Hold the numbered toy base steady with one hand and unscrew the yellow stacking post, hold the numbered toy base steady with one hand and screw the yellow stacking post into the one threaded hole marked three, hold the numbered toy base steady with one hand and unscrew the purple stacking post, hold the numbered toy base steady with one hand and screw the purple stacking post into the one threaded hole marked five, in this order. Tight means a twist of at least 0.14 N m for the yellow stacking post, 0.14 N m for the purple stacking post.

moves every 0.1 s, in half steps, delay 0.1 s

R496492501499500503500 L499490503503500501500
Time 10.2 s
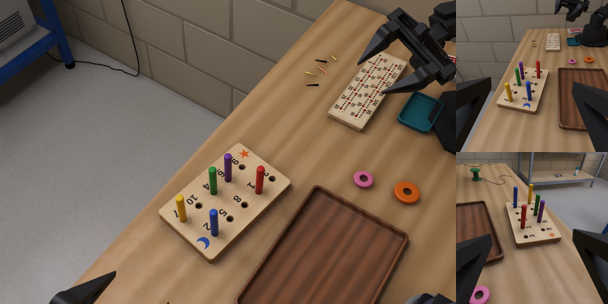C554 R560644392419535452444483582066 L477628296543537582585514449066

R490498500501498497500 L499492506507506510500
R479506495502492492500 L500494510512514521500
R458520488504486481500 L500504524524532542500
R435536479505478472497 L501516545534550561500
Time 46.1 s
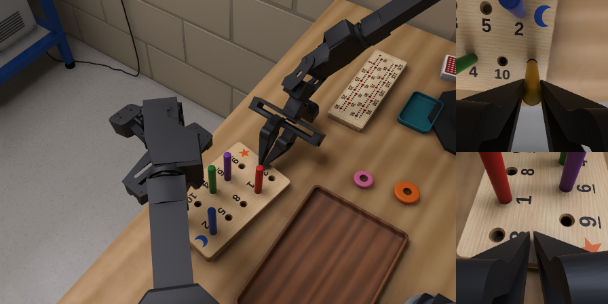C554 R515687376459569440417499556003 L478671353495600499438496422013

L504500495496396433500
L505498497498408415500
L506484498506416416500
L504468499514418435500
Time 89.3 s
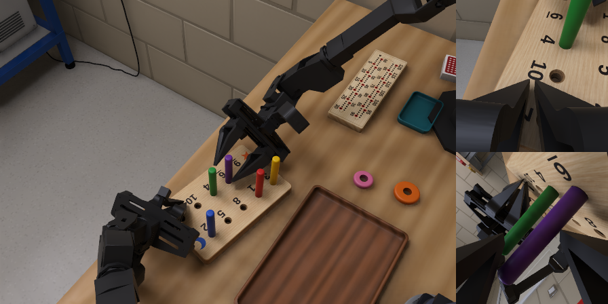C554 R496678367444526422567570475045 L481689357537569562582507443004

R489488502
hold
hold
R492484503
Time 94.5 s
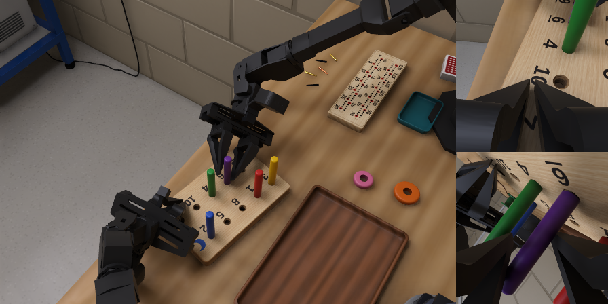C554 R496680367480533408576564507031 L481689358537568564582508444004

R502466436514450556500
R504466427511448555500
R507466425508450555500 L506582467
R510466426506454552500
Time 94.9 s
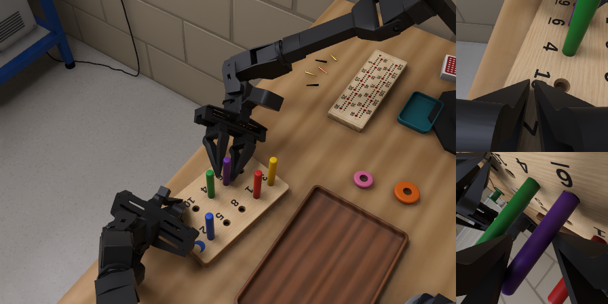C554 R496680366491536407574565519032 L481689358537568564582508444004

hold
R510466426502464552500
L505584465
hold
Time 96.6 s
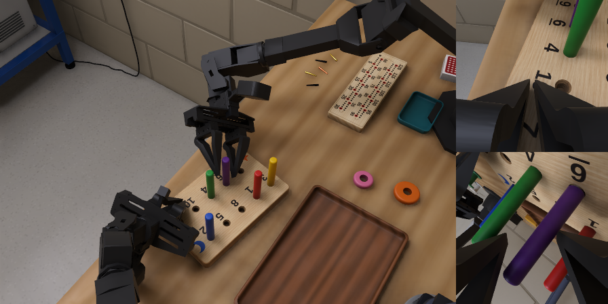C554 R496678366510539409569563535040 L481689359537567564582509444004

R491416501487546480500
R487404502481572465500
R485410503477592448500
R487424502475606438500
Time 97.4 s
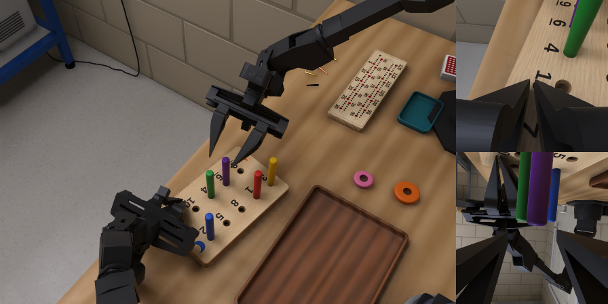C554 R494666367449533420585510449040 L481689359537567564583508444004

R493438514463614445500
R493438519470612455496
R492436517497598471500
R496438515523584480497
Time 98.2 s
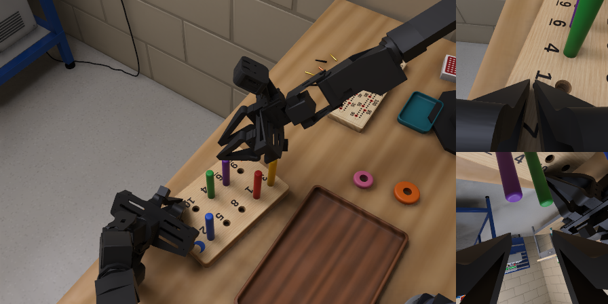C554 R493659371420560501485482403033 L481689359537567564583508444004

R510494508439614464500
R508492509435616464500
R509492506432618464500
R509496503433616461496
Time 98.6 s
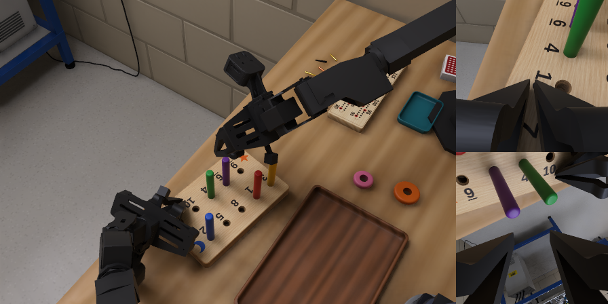C554 R495661373450583524420466450029 L481689359537567564583508444004

R508498502434614456500
R509498499436606452500
R508496497445584455500
R507494496458560466500
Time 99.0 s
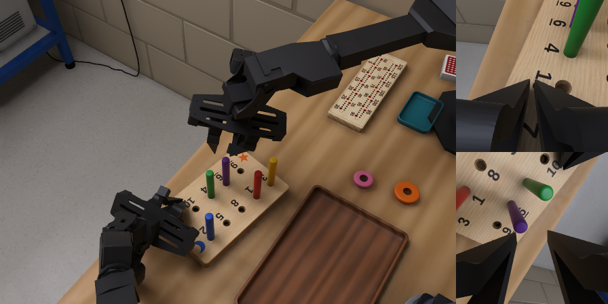C554 R497663373483597514403481512025 L481689359537567564583508444004

R504490495472534480500
hold
hold
hold
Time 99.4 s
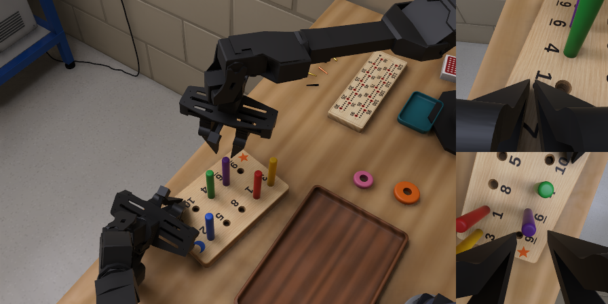C554 R498664373498600502406497533025 L481689359537567564583508444004

R498492497500500500500
R498504497502500499500
R499518496502500496500
R499526496502500496500
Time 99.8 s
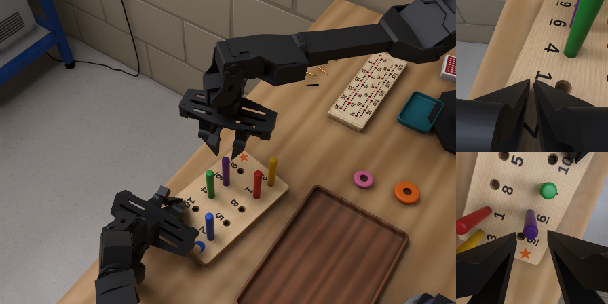C554 R498667372501600503406500533025 L481689359537567564583508444004

R499522496
R499514496502500499500
R498506497
R498500497
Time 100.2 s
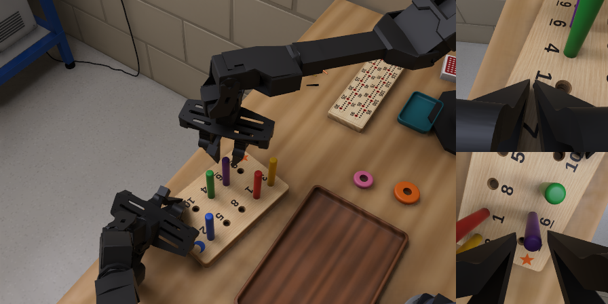C554 R498671372504600504406502534025 L481689359537567564583508444004

hold
hold
R496482498499500506496
R497476499499500506475
R497474499
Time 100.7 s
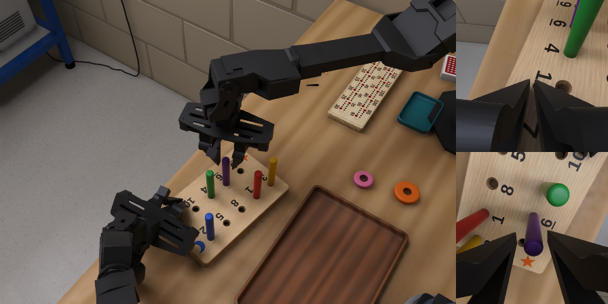C554 R498672372504600504406502533025 L481689359537567564583508444004

hold
hold
hold
R496472498499494506500
R496472498499488506500
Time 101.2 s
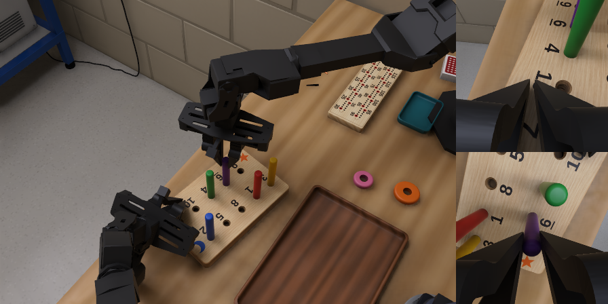C554 R498672372504600504406502533013 L481689359537567564583508444004

R496472498499482506500
R494472499499482506500
R493472497499482506500
R493474497499480506500
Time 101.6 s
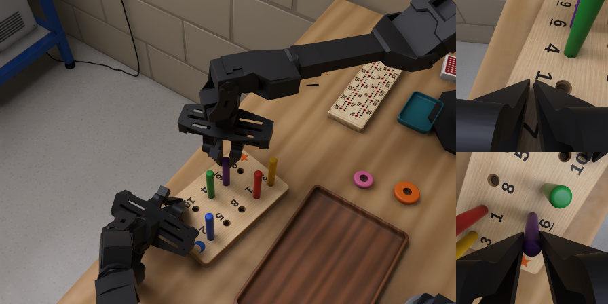C554 R498672372503600504403502525013 L481689359537567564583508444004

R493474497498472504500
R493476497498464504500
R493478497498460504500
R493480497498458504500
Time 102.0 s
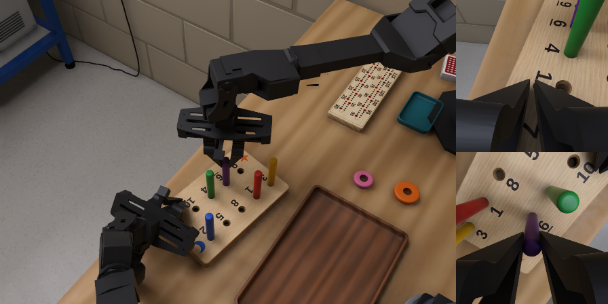C554 R498672372504600504400503508013 L481689359537567564583508444004

R493480497498456504500
R493482497497450502500
R493482497498426501500
R492482496497396499500
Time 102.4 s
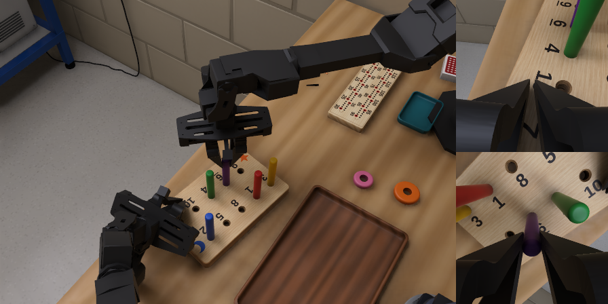C554 R498672372504600504403505475013 L481689359537567564583508444004

R492482496497374499500
R492482496494366499500
R492482496494366499500
R494482495494366499500
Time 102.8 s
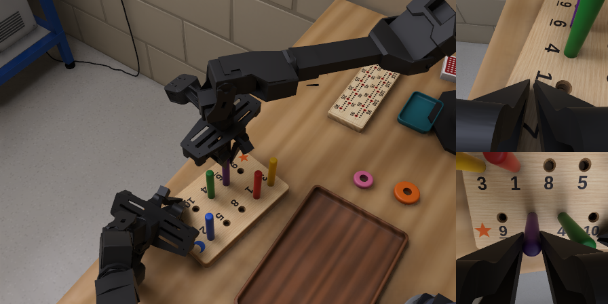C554 R498672372504600505449506414013 L481689359537567564583508444004

R494482495496366501500
R493482493496366501500
R493478493496364501500
R496476493496368501500
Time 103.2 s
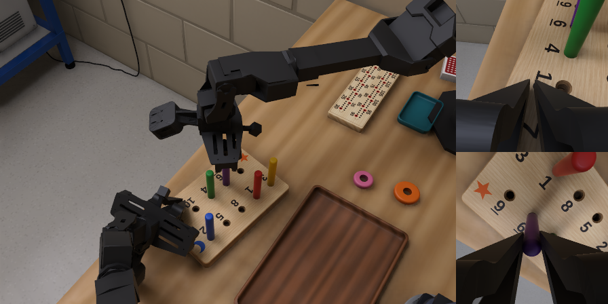C554 R498671372504600505517504402013 L481689359537567564583508444004

R496474493497394502500
R496472493496424505500
R496470493496444505500
R497468492497452507500
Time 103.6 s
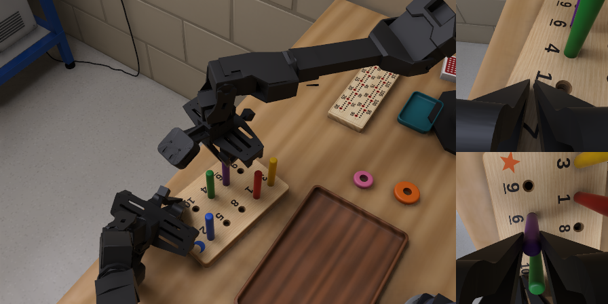C554 R498671371504600505570501428013 L481689359537567564583508444004

R498464494497454507500
R498462494497448507500
R497460492496422505500
R497458492496398505500
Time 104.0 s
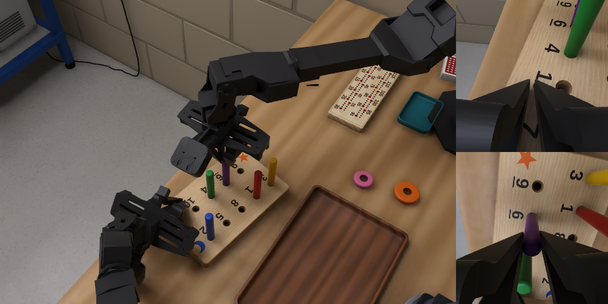C554 R498671371504600505587499451013 L481689359537567564583508444004

R497458492495404506500
R497458492496426508500
R497458492496444508500
R497458492496452508500
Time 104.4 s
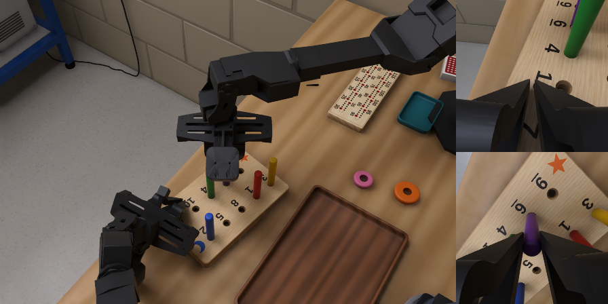C554 R498671371503600505600497501013 L481689359537567564583508444004

R497458492496452508500
R497458492496454508500
R497458492496454508500
R497458492496454508500
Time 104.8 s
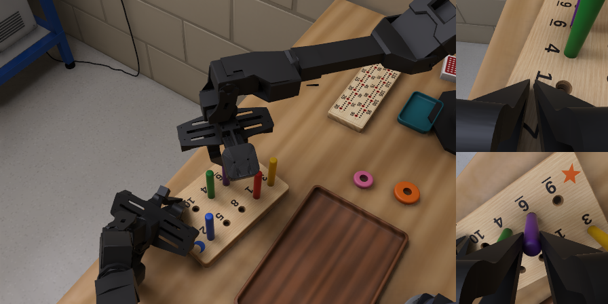C554 R498671371503600505596495528013 L481689359537567564583508444004

R497458492496452508500
R498458494496452508500
R498458494496454508500
R498458494496450508500
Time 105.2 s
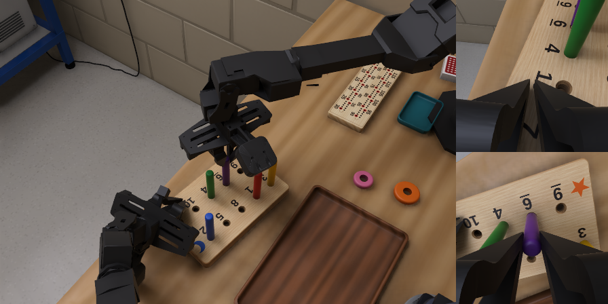C554 R498671371503600505584495553013 L481689359537567564583508444004

R498458494496424505500
R497458495495400503500
R498458497495404503500
R498458497496428505500
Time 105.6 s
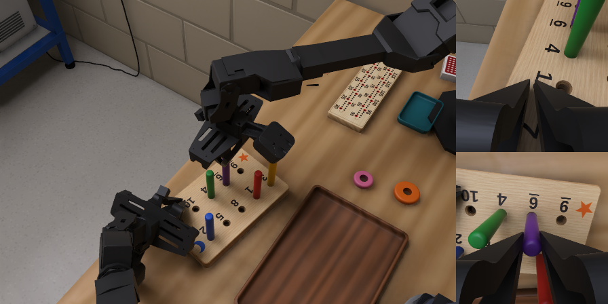C554 R498671372503600505545494589013 L481689359537567565583508444004

R498458497495448506500
R498458497496456508500
R498458497496456508500
R498458497497456507500
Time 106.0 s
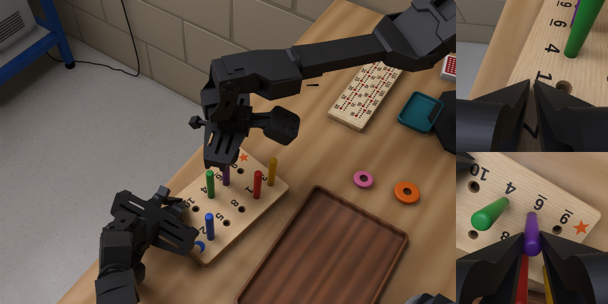C554 R499671372503600504517495598013 L481689359537567565583508444004

R496458498497452507500
R496458498496452505500
R496458498497466507500
hold
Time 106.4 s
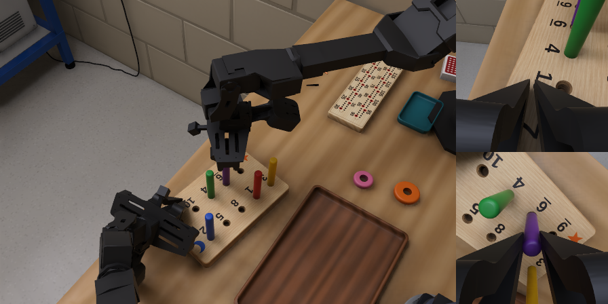C554 R499671372503600504491496599013 L481689359537567565583508444004

hold
R496476498499500506500
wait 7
R496476498499500506512
hold
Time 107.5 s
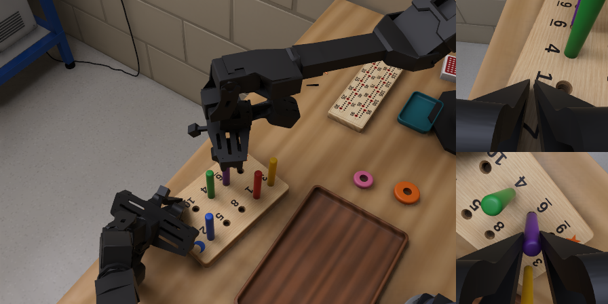C554 R499671372503600504489496599018 L481689359537567565583508444004

hold
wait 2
R496470498497510507500
R497462495497530509500
R497462495497564509500
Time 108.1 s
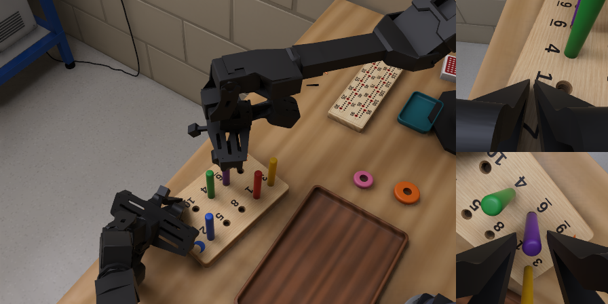C554 R499671372503600504491496599025 L481689359537567565583508444004

R496468493498596511500
R494474492500620510500
R493482493501632509500
R493484493501638509500
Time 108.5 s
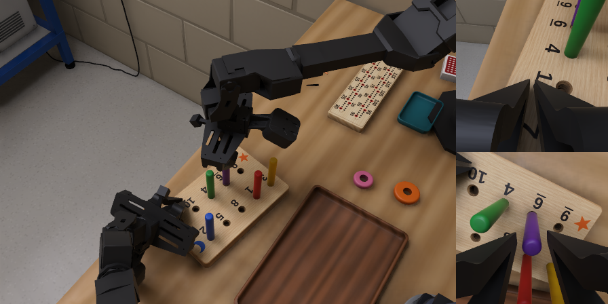C554 R498671372503600504548495587025 L481689359537567565583508444004

R493488493501638509500
R493486493501638509500
R494484495501638509500
R495484496501638509500
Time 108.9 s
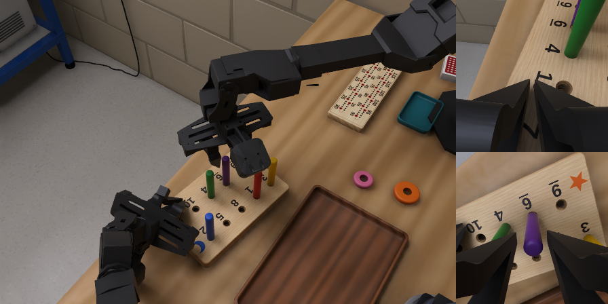C554 R498671371503600504595496532025 L481689359537567565583508444004

R493484497501638509500
R493482497501638509500
R494482499503638508500
R494482499503640508500
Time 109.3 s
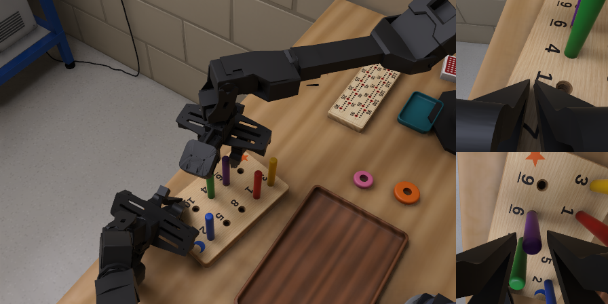C554 R497671371503600504582500442025 L481689359537567565583508444004

R494482502503640508500
R495480503502640511500
R498478504502638511500
R498472504502638511500
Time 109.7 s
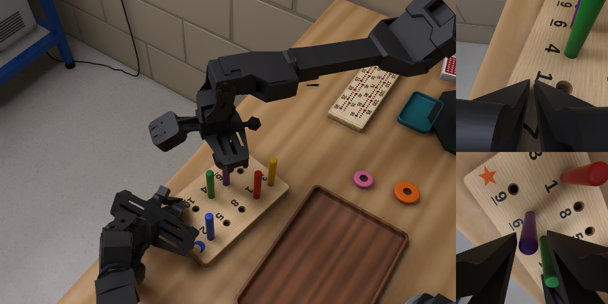C554 R497671371504600504511504401025 L481689359537567565583508444004

R496460505501640512500
R496456505500640514500
R497456507500640514500
R496456505500640514500
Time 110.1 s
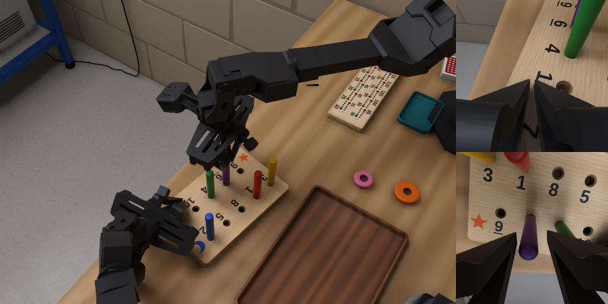C554 R498671371504600504441506419025 L481689359537567565583508444004

R498454504500640514500
R497454502500638514500
R498456501500636514500
R497456499499618513500
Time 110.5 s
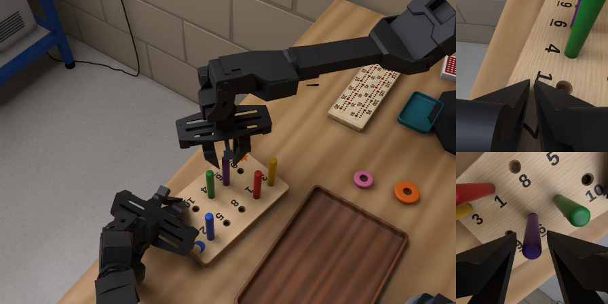C554 R498671372504600504401505491025 L481689359537567565583508444004

R497456499499592513500
R496456498498558511500
R496456501498530511500
hold
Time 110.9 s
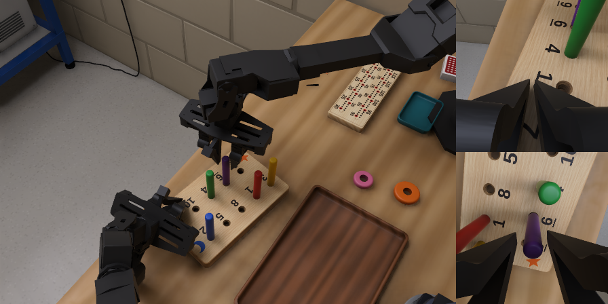C554 R498671372504600504412502548025 L481689359537567565583508444004

hold
R496456501497502509496
R497456502497502509475
hold
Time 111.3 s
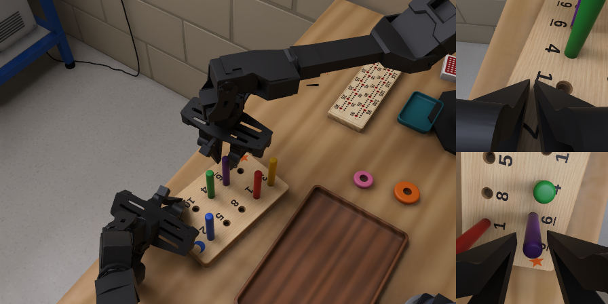C554 R498671372504600504415501552019 L481689359537567565583508444004

hold
R496456501
R496458501498496508500
R494460502498480508500
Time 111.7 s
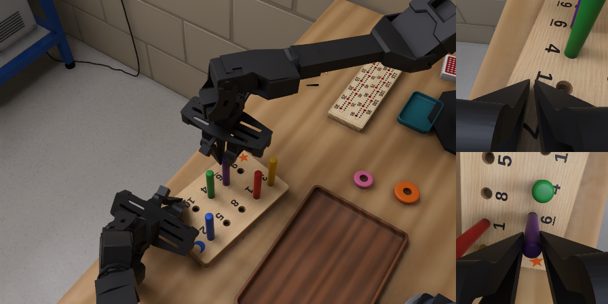C554 R498671372504600504415501553013 L481689359537567565583508444004

R493464500497458507500
R493472500496424505500
R491478501496394501500
R491480501496372501500
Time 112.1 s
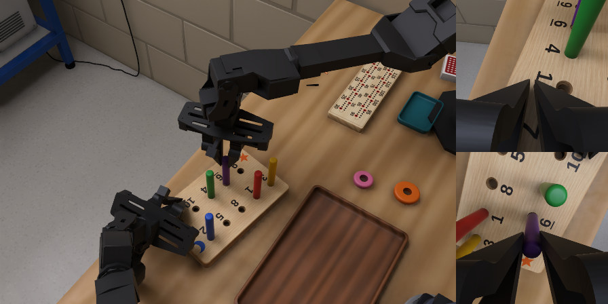C554 R498671372504600504401503516013 L481689359537567565583508444004

R491480501497364499500
R492480498496362501500
R492480498497362499500
R493482497494362499500
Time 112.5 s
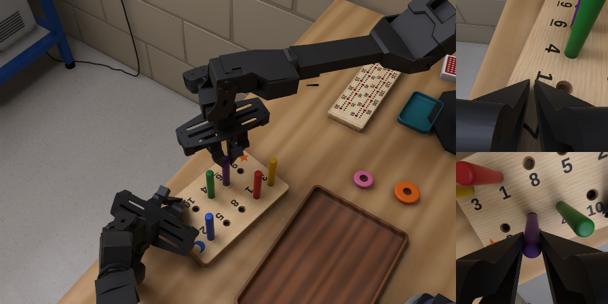C554 R498671372504600504416505446013 L481689359537567565583508444004

R493482497494362499500
R494482495494360499500
R494480495496360501500
R494480492496360501500
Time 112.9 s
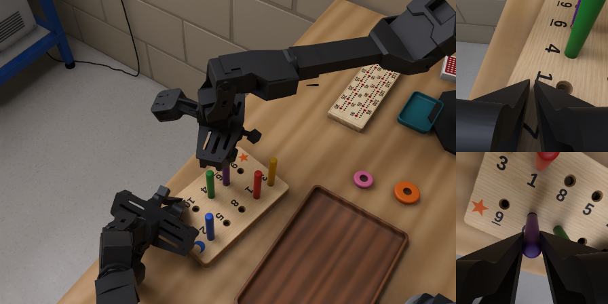C554 R498671372504600504484505401013 L481689359537567565583508444004

R494476492496360501500
R497470492496360501500
R500464493497360502500
R500460493495360503500
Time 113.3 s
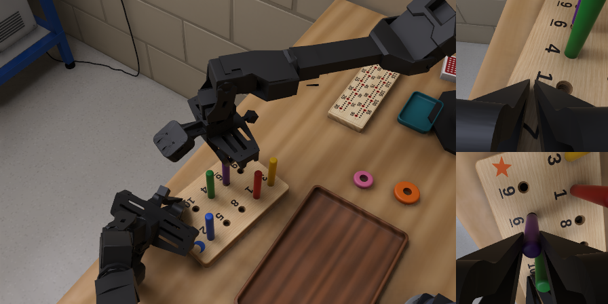C554 R498671372504600505563501422013 L481689359537567565583508444004

R500456493495360503500
R500456493495358503500
R500456493495360503500
R500456493495358503500
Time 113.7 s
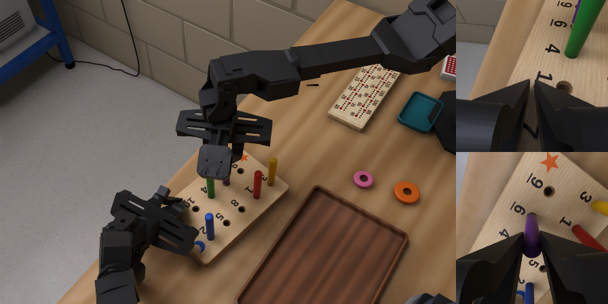C554 R498671372503600505600496506013 L481689359537567565583508444004

R500456493495360503500
R500456493495360503500
R499456496495362503500
R499456496495362503500
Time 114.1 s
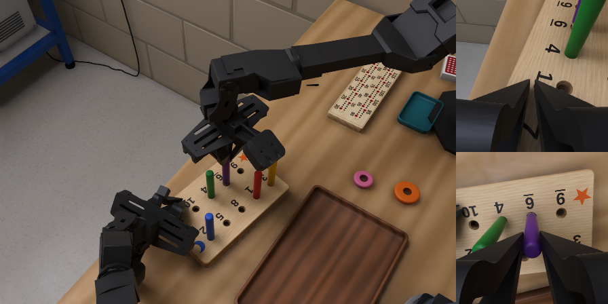C554 R498671372503600505569494572013 L481689359537567565583508444004

R501456497495368503500
R499456498495390503500
R499456498496420505500
R498456497495454506500
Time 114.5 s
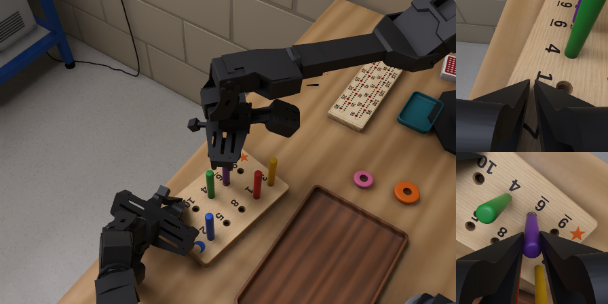C554 R498671372503600505503495600013 L481689359537567565583508444004

hold
hold
R497476499499500506500
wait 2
R497476499499502506500
R497476499499502506512
